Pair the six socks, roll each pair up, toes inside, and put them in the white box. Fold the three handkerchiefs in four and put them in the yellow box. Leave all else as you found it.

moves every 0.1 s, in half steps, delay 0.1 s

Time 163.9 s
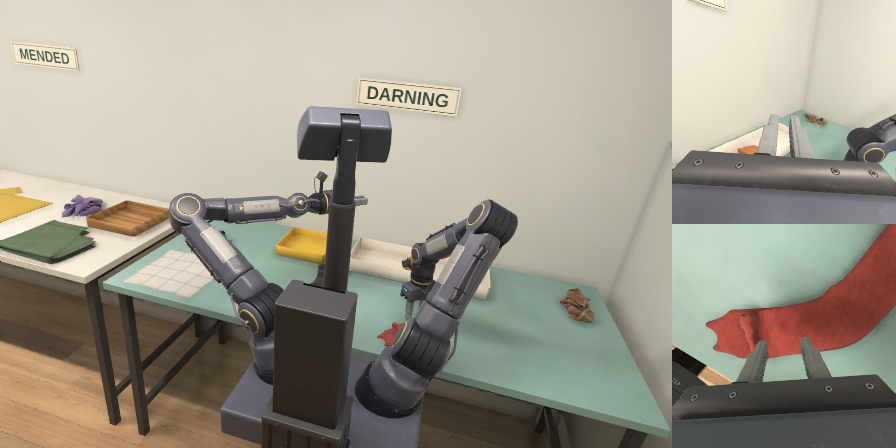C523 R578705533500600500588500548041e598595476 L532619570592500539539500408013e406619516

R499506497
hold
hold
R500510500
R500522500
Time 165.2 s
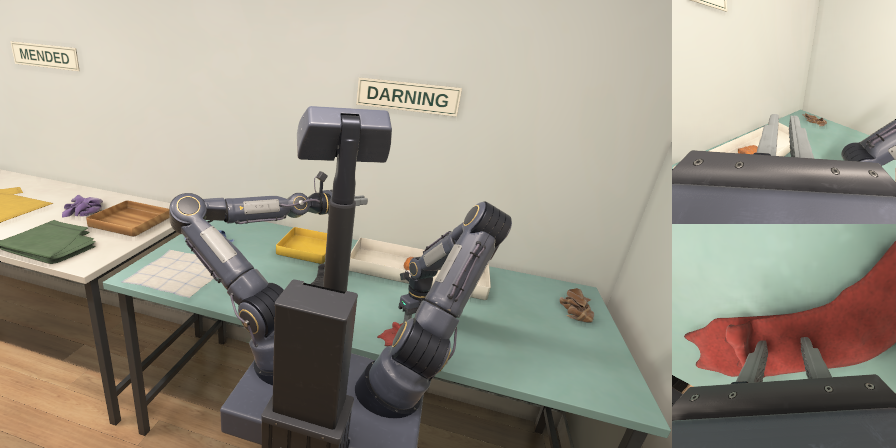C523 R578716533500600500587500548041e599599485 L532619570592500539539500408013e406619516

hold
hold
R501502498
R501504498
R501504498
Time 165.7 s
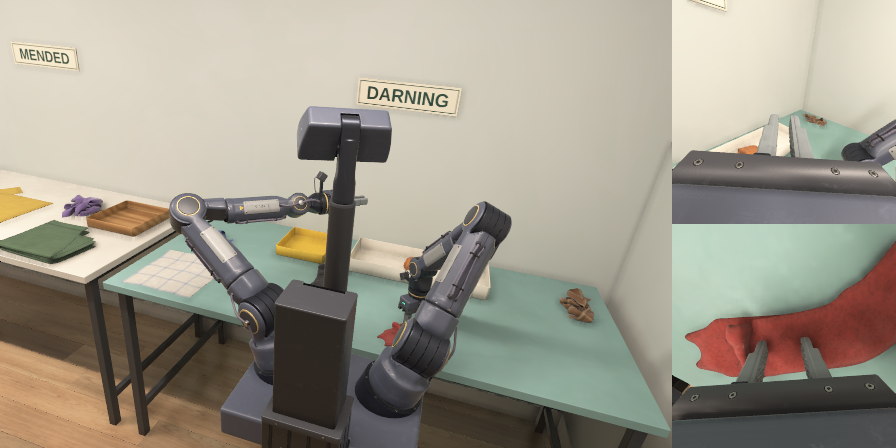C523 R578716533500600500587500548041e599599485 L532619570592500539539500408013e406619516

R499504497
R499504497
hold
R501502498
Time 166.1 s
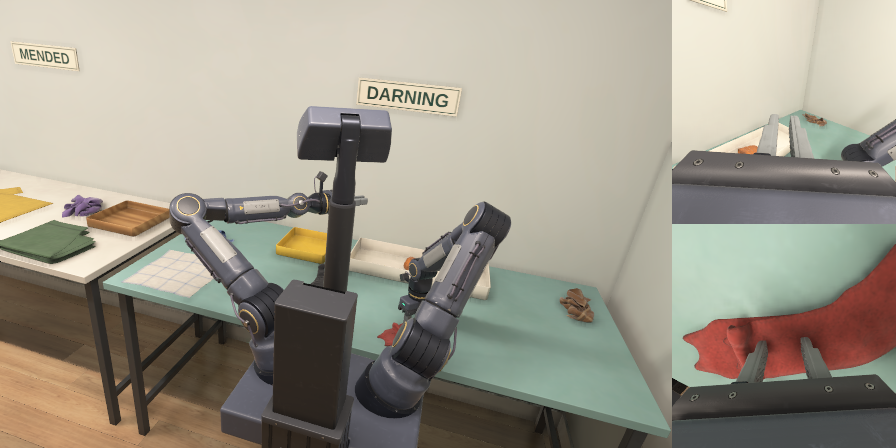C523 R578717533500600500588500548041e599599485 L532619570592500539539500408013e406619516

R501504498
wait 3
R501502498500500500497
R501504498500500500496
R501504498500500500508
hold
R501502498
R501502498500500500497
R501504498
